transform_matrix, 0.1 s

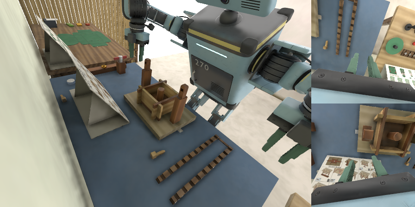R 415 -236 271, 1 1 -100, -32 95 1, 48. L 417 403 297, -1 1 -100, -2 100 1, 26. Base. Camera 776 359 567, -51 -57 -65, -80 59 11
right matrix: -0.946 -0.324 0.009 0.415 -0.324 0.946 0.010 -0.236 -0.012 0.006 -1.000 0.271; gripper: 0.048
left matrix: -1.000 -0.021 -0.007 0.417 -0.021 1.000 0.013 0.403 0.007 0.013 -1.000 0.297; gripper: 0.026
base: 0.000 0.000 0.000

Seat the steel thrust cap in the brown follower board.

right matrix: -0.984 -0.177 0.010 0.422 -0.177 0.984 0.003 -0.250 -0.010 0.001 -1.000 0.279
